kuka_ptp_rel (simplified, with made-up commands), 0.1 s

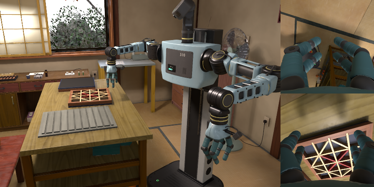R joints 89 129 -94 126 88 -86 -49, 220 -515 109, 0 -1 -100, 70 71 -1, 105, tips 19 -61 131, 19 61 131, -19 60 131, -19 -61 131. L joints 54 84 -59 97 -97 86 4, 424 482 89, 0 5 -100, 99 -14 0, 24, tips 19 20 131, 19 -20 131, -19 -20 130, -19 21 131. Torso joints 621. Base. Camera 1133 915 587, -60 -74 -31, -77 63 0

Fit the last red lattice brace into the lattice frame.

R: PTP_REL {A1 -0.23, A2 0.79, A3 0.08, A4 0.39, A5 0.27, A6 0.29, A7 -4.02}
R: GRIP(105.5)
L: GRIP(24.5)
